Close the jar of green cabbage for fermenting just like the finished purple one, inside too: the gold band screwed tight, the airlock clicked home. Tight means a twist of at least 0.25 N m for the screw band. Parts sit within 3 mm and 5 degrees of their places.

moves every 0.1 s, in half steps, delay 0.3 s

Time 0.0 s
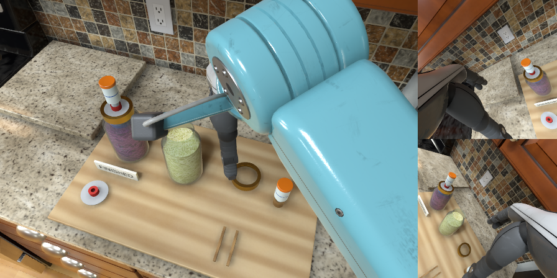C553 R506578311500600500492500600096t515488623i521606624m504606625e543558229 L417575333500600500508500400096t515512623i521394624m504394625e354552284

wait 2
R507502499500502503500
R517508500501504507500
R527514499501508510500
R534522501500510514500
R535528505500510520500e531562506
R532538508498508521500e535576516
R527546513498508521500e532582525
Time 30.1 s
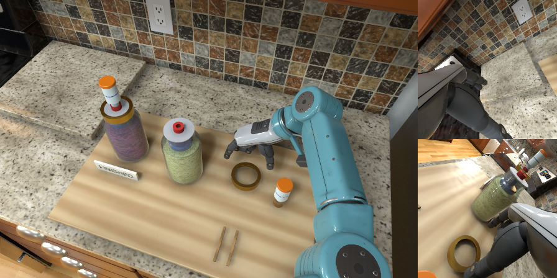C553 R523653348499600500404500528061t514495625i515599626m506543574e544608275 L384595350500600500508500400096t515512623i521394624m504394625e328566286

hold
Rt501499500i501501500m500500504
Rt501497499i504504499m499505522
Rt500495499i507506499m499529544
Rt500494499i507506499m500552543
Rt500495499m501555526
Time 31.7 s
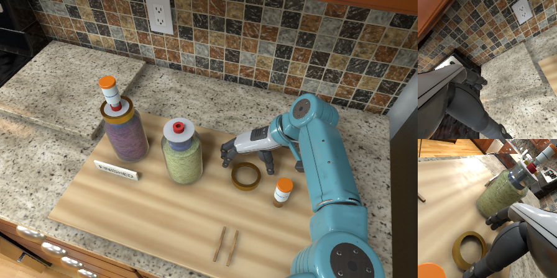C553 R523660348500600500403500526093t515492624i523601625m506599625e543610275 L384595350500600500508500400096t515512623i521394624m504394625e328566285

R500518500t500507501i500495501m500496500
Rt500497499i500500499m500502500
hold
Rt500497499i500500499m500497500
Rt500502499i500495500
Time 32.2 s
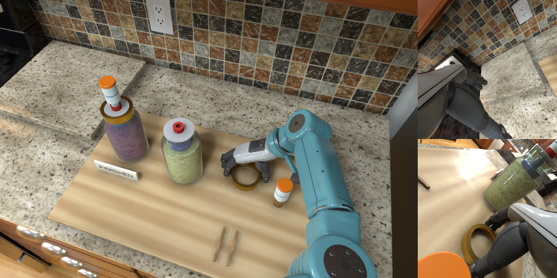C553 R523669348500600500403500526080t515500626i523596626m506595625e542614275 L384595350500600500508500400096t515512623i521394624m504394625e328566285

Ri500494500m500495500
Rt500504500i500494500m500495500
Rt500505500i500494500m500495500
Rt500506500i500494500m500495500
Ri500494500m500495500
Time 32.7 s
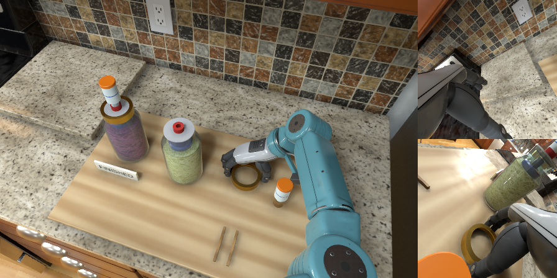C553 R523669348500600501403500526077t515500624i523591625m506592625e542614275 L384595350500600500508500400096t515512623i521394624m504394625e328566285

Rt500501500i500499500m501500500
Rt500509501i500496501m500497500
Rt501518500i500492500m500494499
Rt501524499i499488500m500490499
hold
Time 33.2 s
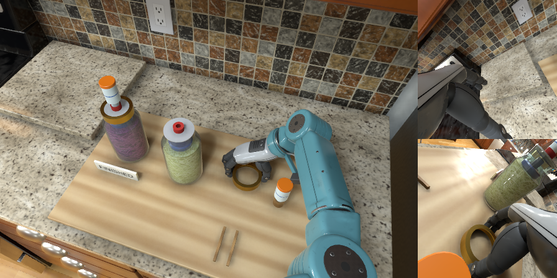C553 R523669348500600501403500526070t515502624i524587625m506587625e542614275 L384595350500600500508500400096t515512623i521394624m504394625e328566285

Ri499487499m500489498
hold
hold
R500482500500504500500
R500460500500506500500
R500434500500510500500
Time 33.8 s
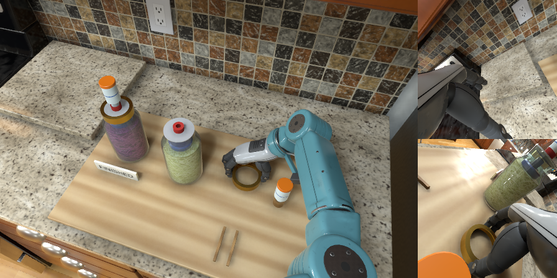C553 R523669348500600501403500526067t515504624i524586625m506586625e542614275 L384595350500600500508500400096t515512623i521394624m504394625e328566285

R497418500499514501500
R490404501499516501500e512464489
R486398503500518500500
R476396504500518500500t502523499i499488500
R465400506500520500500
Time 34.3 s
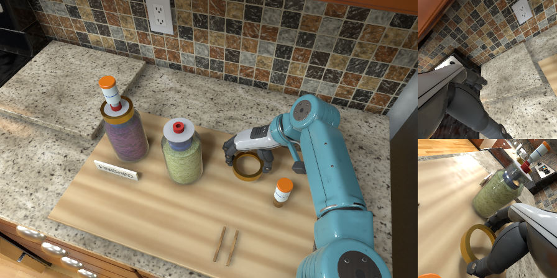C553 R523654348500600500406500535067t515504624i524586625m506586625e544610273 L385595350500600500508500400096t515512623i521394624m504394625e328566285

R450408509500520500500
R438416510499520501500
R423430513499520501500
R412442515500520500500
R405454517500520500500e478482532
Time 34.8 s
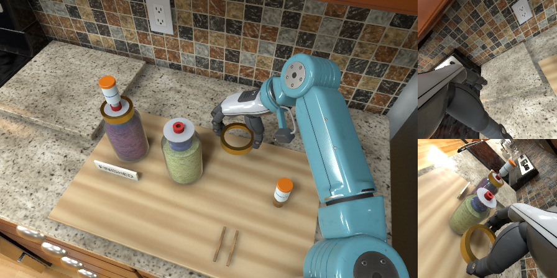C553 R514628349500600500414500550067t515504625i524587626m506586625e545602273 L385595350500600500508500400096t515512623i521394624m504394625e328566286

R405464517500520500500e475478535
R418496513501518501500
R436528509500516503500
R466542505499512501500
R487538501500508500500
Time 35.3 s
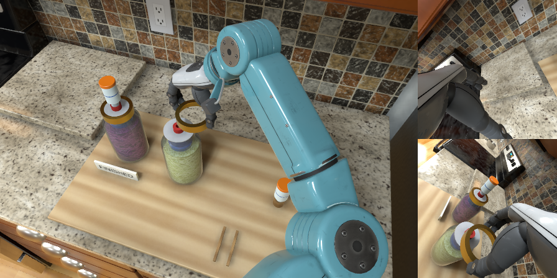C553 R490615353501600500424501565067t515504625i524587626m506586625e540597281 L384595350500600500508500400096t515512623i521394624m504394625e328566286

R497524500
hold
hold
hold
R503504500
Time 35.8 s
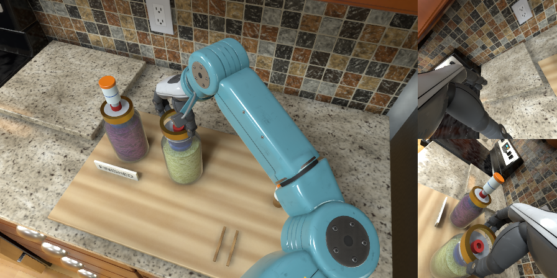C553 R484623354500600500430500571067t515504625i524587626m506586625e539600282 L385595350500600500508500400096t515512623i521394624m504394625e328566286

R503508500
R500510500
R500512500
R500512500
R500512500
R500510500
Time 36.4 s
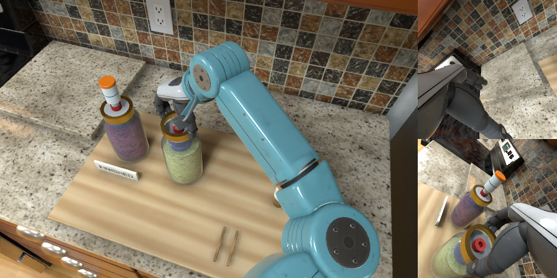C553 R484625354500600500430500571067t515504625i524587626m506586625e539600282 L385595350500600500508500400096t515512623i521394624m504394625e328566286

R500510500
R500508500
R500506500
hold
R500502500
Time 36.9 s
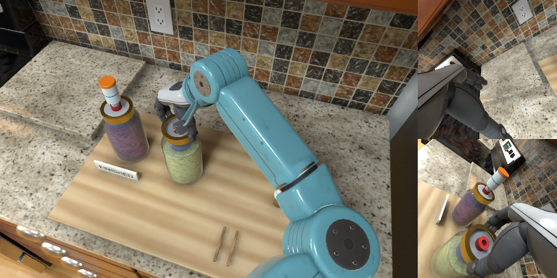C553 R484628354500600500430500571067t515504625i524586626m506586625e539601282 L384595350500600500508500400096t515512623i521394624m504394625e328566286

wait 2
R500502500500538500500
R501502501500578500500m500491499
R500502500500596500500
R500504500500596500500
R500504500500596500500
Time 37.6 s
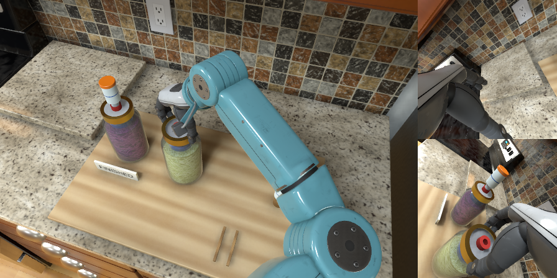C553 R484628354500600500437500578067t515504625i524586626m506586625e540601281 L385595350500600500508500400096t515512623i521394624m504394625e328566286

R500502500500596500500e464488543
R500504500499596499500
R500502500499590499500t502518500i499491500m500493500
R500502500500558497500t501506500i500497500m500498500
R500502500500524497500t500499500i500501500m500501500
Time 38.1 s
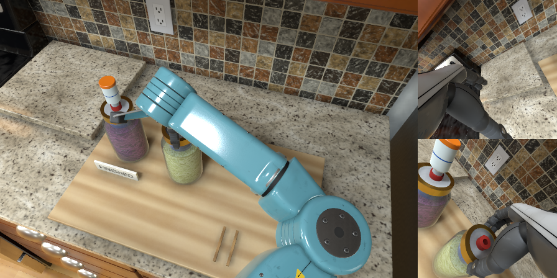C553 R484628354499600500518500598067t515504625i524586626m506586625e536600286 L385595350500600500508500400096t515512623i521394624m504394625e328566286

Rt501499500
Rt501499500i500502500m500502500
Rt501498500i500502500m500502500
Rt500495500i500507500m500507500
Rt500493500i500508500m500509500
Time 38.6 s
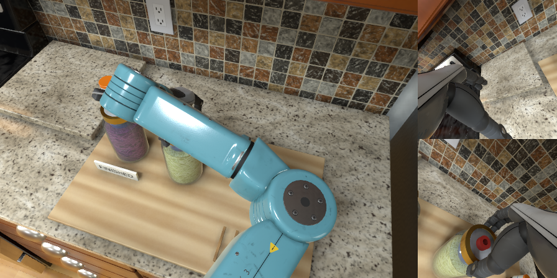C553 R484629354500600500558499581072t515501624i524588626m506588625e529599293 L385595350500600500508500400096t515512623i521394624m504394625e328566286

Rt500496500m500507500
Rt500499500
R500500500499492501500t500501500
R499500501499454501500
R500502500499414501500
R501500499501392501500e559504437
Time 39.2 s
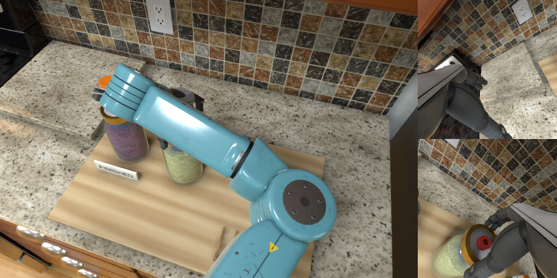C553 R484629354500600500558500581087t515495624i524596626m507597625e528599293 L384595350500600500508500400096t515512623i521394624m504394625e328566286

R501500499501388501500
R500498500501388501500
R500498500500386503500
R501498501500386503500
R501500501501388501500
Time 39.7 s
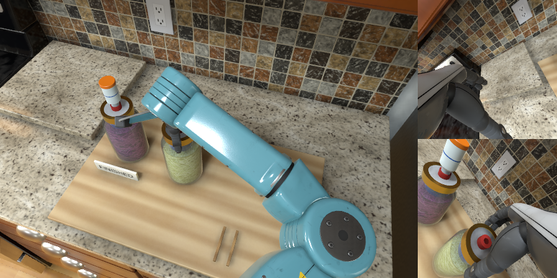C553 R484629354501600499490501600086t515496624i524597626m507597625e539600282 L385595350500600500508500400096t515512623i521394624m504394625e328567286

R499500501501388501500e462504545
R499500501501388501500
R499498501501388501500
R497500500500394500500
R497500500500432500500
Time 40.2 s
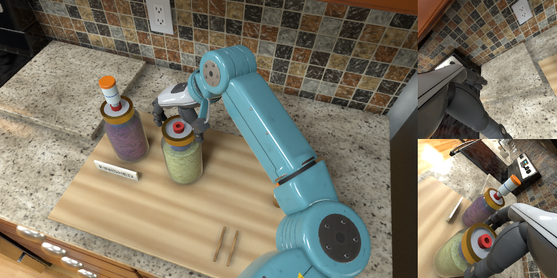C553 R484629354501600500410501544086t515496624i524597626m507597625e536602285 L385595350500600500508500400096t515512623i521394624m504394625e328566286

hold
R503500497500496497500
Rt500503500i499498500m500497500
Rt500505500i499496500m500495500
Rt500505500i500496500m500495500
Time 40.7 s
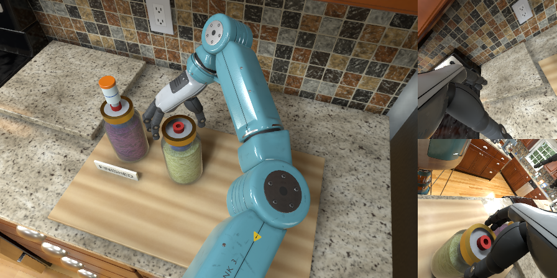C553 R484629354499600500403499475086t515496624i524597626m507597625e522601298 L384595350500600500508500400096t515512623i521394624m504394625e328566286

Rt500505500i500496500m500495500
Rt500505500i500496500m500495500
Rt500505500i500496500m500495500
Rt501500500i500496500m500495500
Rt500499500i500501500m500501500
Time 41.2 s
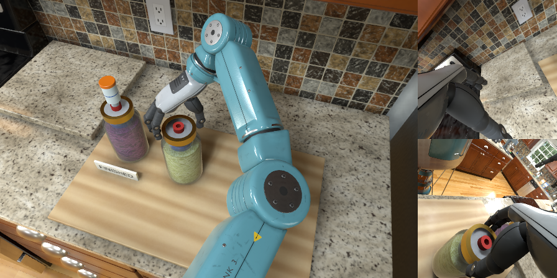C553 R484629354500600500403500474074t515502624i524591626m506591625e521601298 L385595350500600500508500400096t515512623i521394624m504394625e328566286

Rt500509500i500497500m500497500
Rt500518500i500494500m500493499
R500500500500508500500t501524499i499490500m500489499
R500500500500546500500t501522499i499490500e542504471
R500502500500586500500t501523498i499489500m500488498
R500502500500608500500
R500502500500612500500
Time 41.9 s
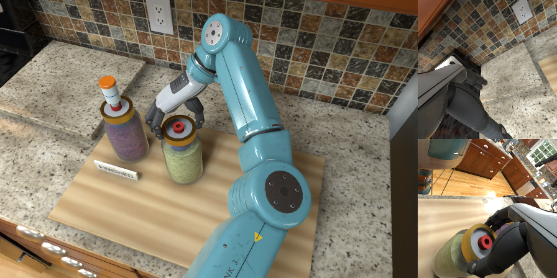C553 R484629354500600500403500476068t515506624i524589625m507589625e522601298 L385595350500600500508500400096t515512623i521394624m504394625e328566286

R500502500500610500500m499488499
R500502500500608500500e535486455
R500502500500606500500
R500502500500606500500
R500502503499610501500
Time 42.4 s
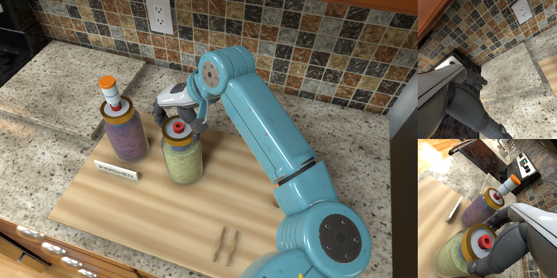C553 R484629353501600500421501562068t515506624i524588625m507588625e539602282 L384595350500600500508500400096t515512623i521394624m504394625e328566286

R500502503500612500500
R500502503500612500500e455490554
R501502501500610500500t501519499i499491500m500490499
R501500501499578499500t501508500i500496500m500496500
R500500500499534499500t501500500i500501500m500501500
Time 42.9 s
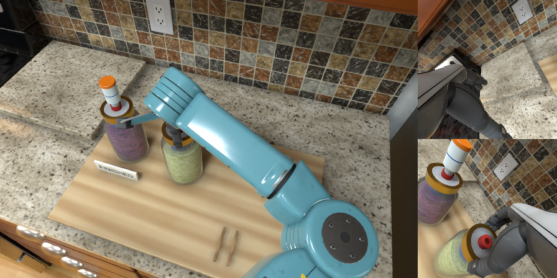C553 R484629353500600500507500600067t515506624i524588625m506588625e537599284 L384595350500600500508500400096t515512623i521394624m504394625e328566286

Rt500499500i500502500
Rt500499500i500502500m500502500
Rt500499500i500502500m500502500
Rt500496500i500504500m500505500
Rt500492500i500507500m500507500
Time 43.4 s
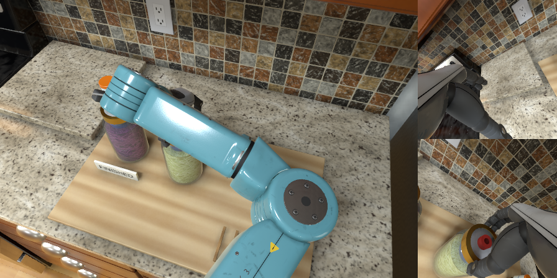C553 R484629354500600500558500582071t515503624i524589625m506589625e529598293 L385595350500600500508500400096t515512623i521394624m504394625e328566286

Rt500494500
hold
R500500500500498500500
R500502500500464500500
R500502500500420500500
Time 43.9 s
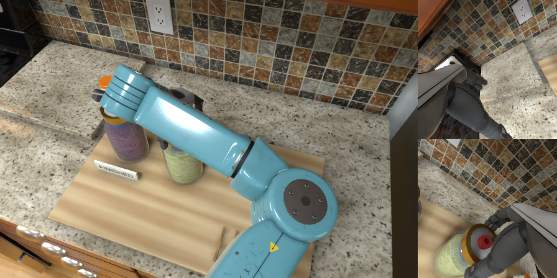C553 R484629354500600500558500582086t515496624i524597626m506597625e529598293 L385595350500600500508500400096t515512623i521394624m504394625e328566286

R503500500500394500500t500501500e558506439
R501498499501388501500
R500498500500390503500
R501500501500390503500
R501500501501392501500
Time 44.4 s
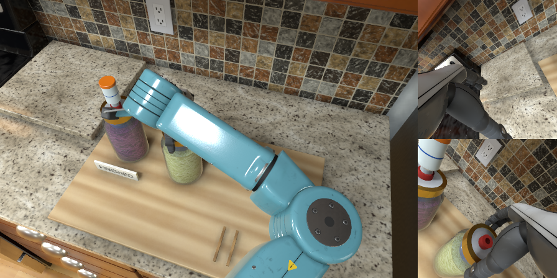C553 R484629354501600499514501599086t515496624i524597625m506597625e536599285 L385595350500600500508500400096t515512623i521394624m504394625e328566286

R501500501501394501500
R499498501501392501500e470504538
R499500501501388501500
R500500500500388500500
R500502500500388500500
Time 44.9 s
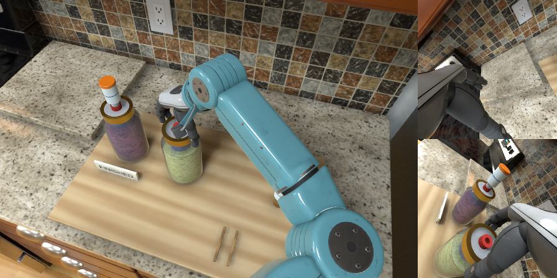C553 R484629353501600500426501567086t515497624i524597625m506597625e539602282 L385595350500600500508500400096t515512623i521394624m504394625e328566286

R499498501500416500500
R499500499500460500500
R501500499500490497500
Rt500501500m500499500
Rt500505500i500495500m500495500
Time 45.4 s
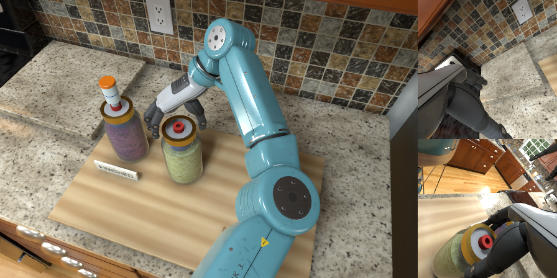C553 R484629354499600500402499479086t515497624i524597625m506597625e523601297 L384595350500600500508500400096t515512623i521394624m504394625e328566286

Rt500505500
Rt500505500i500496500m500495500
Rt500505500i500495500m500495500
Rt500505500m500495500
Rt500505500i500495500m500495500
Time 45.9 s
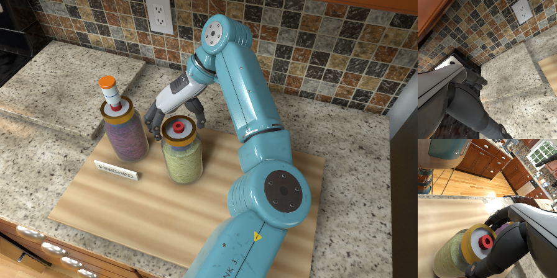C553 R484629354500600500403500475078t515501624i524593625m506593625e522600298 L384595350500600500508500400096t515512623i521394624m504394625e328566286

Rt500502500i499500500m500499500
Rt500510500i499496500m500496499
Rt501518499i499492500m500492499
Rt501523499i499489500m500489499
hold
Rt501523498i499488500m500488499
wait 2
R500500500500544500500e542504468
R500500500500590500500
R503502497500610500500
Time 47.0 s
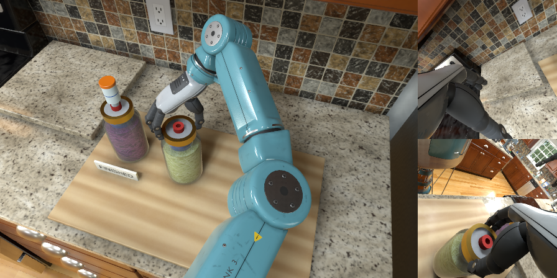C553 R484629354500600500403500475067t515506624i524588625m506588625e522600298 L384595350500600500508500400096t515512623i521394624m504394625e328566286

R501500499500612500500
R500502500500612500500
R501502499501610501500e536486454
R500502497501606501500
R499502499500606500500
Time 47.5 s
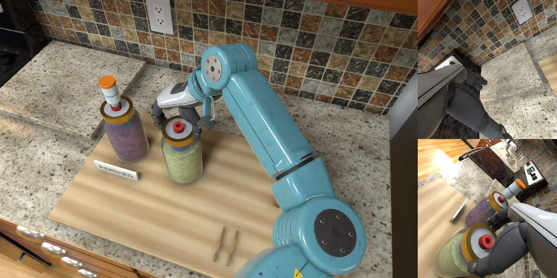C553 R484629354501600500415501553067t515506624i524588625m506588625e536602285 L384595350500600500508500400096t515512623i521394624m504394625e328566286

R500502500497610500500
R500502500500612500500
R500502500500612500500e454490556
R500502500499610499500t501519499i499490500m500490499
R500500500499578499500t501508500i500496500m500496500
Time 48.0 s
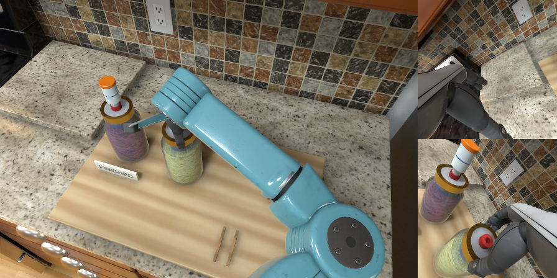C553 R484629353500600500497500600067t515506624i524588625m506589625e540599281 L384595350500600500508500400096t515512623i521394624m504394625e328566286

Rt500499500i500501500m500501500
R500500500499508499500m500501500
Rt501499500i500502500m500502500
R499500499t501499500i500502500m500502500
Rt501496500i500505500m500504500
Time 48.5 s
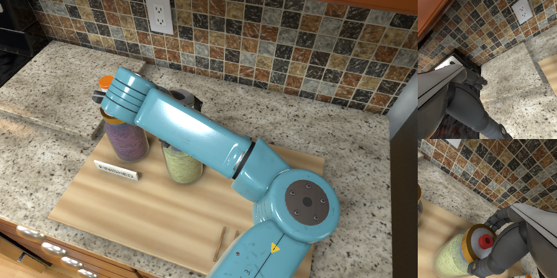C553 R484629353499600501558500582070t514504624i524589625m506590625e529598292 L385595350500600500508500400096t515512623i521394624m504394625e328566286

Rt501492500i500508500m500507500
Rt500493500i499505500
Rm500503500
R500500500500496500500
R501500501500462500500
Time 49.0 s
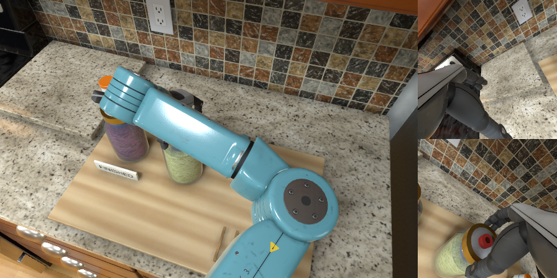C553 R484629353500600500558500581083t515498624i525597625m506596625e529598293 L385595350500600500508500400096t515512623i521394624m504394625e328566286

R501502501499420501500e548500451
R501500499499396501500t500501500
R501500499501388501500
R500502500501388501500
R501500501501392501500
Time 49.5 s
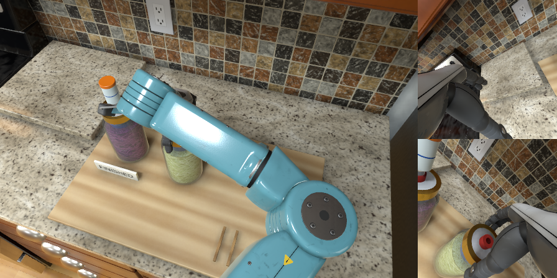C553 R484630354500600499524501597087t515496624i524597625m506598625e534598288 L384595350500600500508500400096t515512623i521394624m504394625e328566286

R501498501500394503500
R501498501500394503500
R500498503501392501500
R499500501501388501500
R499500501501388501500e437494570
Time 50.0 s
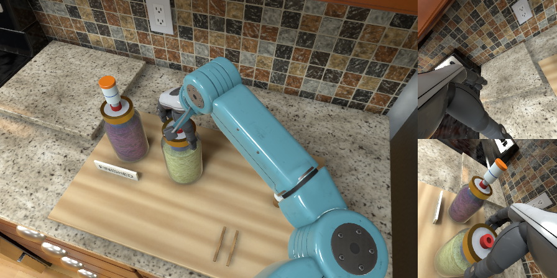C553 R484630353500600499426501567086t515497624i524597625m506597625e540601281 L385595350500600500508500400096t515512623i521394624m504394625e328566285

R499500501500388500500
R500498500500416500500
R499498499500458500500
hold
R501500499t500501500
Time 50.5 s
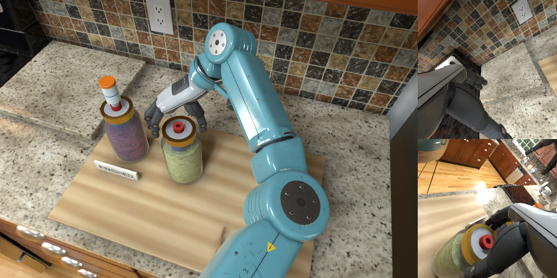C553 R484630354499600500401499484086t515497624i524597625m506598625e527601294 L385595350500600500508500400096t515512623i521394624m504394625e328566286

Rt500505500i500495500m500495500
Rt500505500
Rt500505500i500495500m500495500
Rt500505500i500495500m500495500
Rt500505500i500495500m500495500
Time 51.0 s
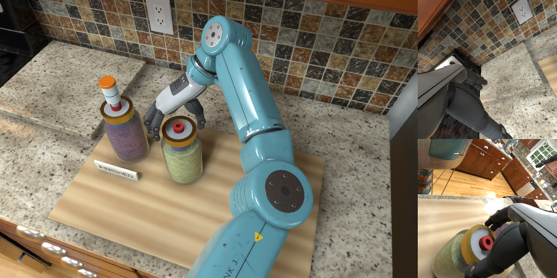C553 R484630353499600500403499474080t515500624i523594625m506595625e522600298 L384595350500600500508500400096t515512623i521394624m504394625e328566286

Rt501500500i500495500m500495500
Rt500499500i501500500m500495500
Rt500506500i500498500m500498499
Rt500516500i500494500m500496499
Rt501524499i499490500m500492499
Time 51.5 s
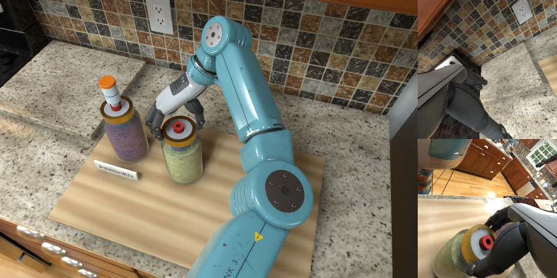C553 R484630353499600500403499474071t515502624i524589625m506588626e522600298 L384595350500600500508500400096t515512623i521394624m504394625e328566286

Rt501523499i499490500m500490499
Rt501523498i499488500m500489499
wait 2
R499500501500510500500t502529497i499485499m500486498
R499506501500544497500t503543491i498478498m500479496
R500512500500580497500t504545490i498477498
R500514500500598500500t504546489m499478495
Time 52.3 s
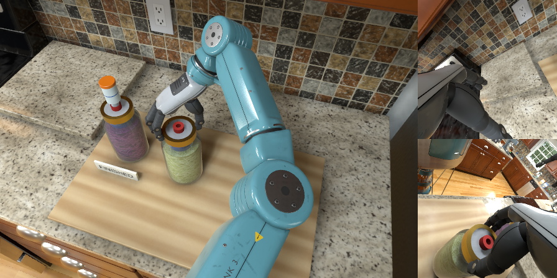C553 R484630353500600500403499475067t515505624i524588625m506587625e522600298 L385595350500600500508500400096t515512623i521394624m504394625e328566286

R500516500500600500500i497477497
R500518500499600499500
R500518500497600500500
R501520501499600501500
R501520501500594500500
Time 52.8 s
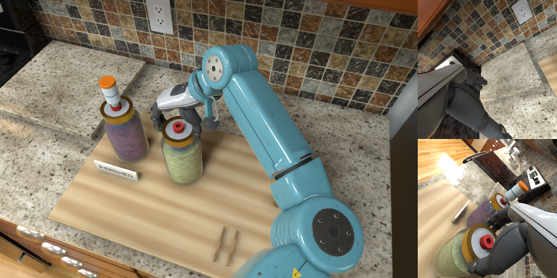C553 R484630353501600501412500547066t515506624i524587625m505587625e536602286 L385595350500600500508500400096t515512623i521394624m504394625e328566286

R501520501499574499500
R501520501497552500500
R501520501497540500500
R500522500499538499500
R500522500499540499500
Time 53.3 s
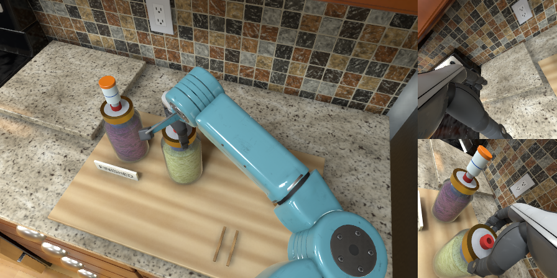C553 R484630354500600501470499596066t515506624i524586625m505586625e541601280 L384595350500600500508500400096t515512623i521394624m504394625e328566286

R501522501497540500500
R503520500496538499500
R503520500497538497500
R503522500499540499500
R503522500497538500500
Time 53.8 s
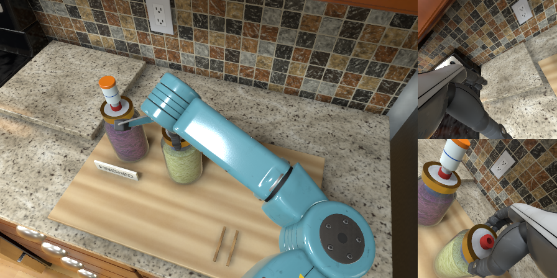C553 R484630354499600501505499600066t513506624i524586625m505587625e538601283 L384595350500600500508500400096t515512623i521394624m504394625e328566286

R504522499496524499500
Rt514546490i497478498m499477496
hold
Rt516546490
R501502501500500500500
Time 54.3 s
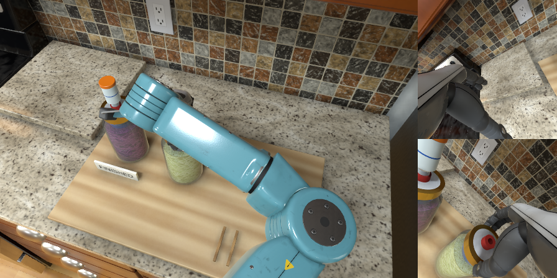C553 R483630354500600501530499596065t506507623i525586625m507588625e534601288 L384595350500600500508500400096t515512623i521394624m504394625e328566286

R501506501497496500500t517546490i496477498m498476495
R503516500497488500500
R504512499497486500500
R503502500499490499500t507545490i497478497m499480496
R501498501t501522499i499489500m500490499
R500498500499500499500t497500500i501499500m501500500
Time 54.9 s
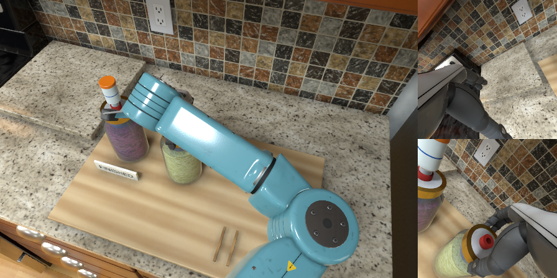C553 R484630354499600501523499597066t517505624i524587625m506586625e536601286 L384595350500600500508500400096t515512623i521394624m504394625e328566286

Rt497499500i501501500m501501500
Rt497499500i500501500m501502500
Rt498499500i500502500m500502500
R500500500t499498500i500503500m500503500
Rt499492499i500509500m500509500
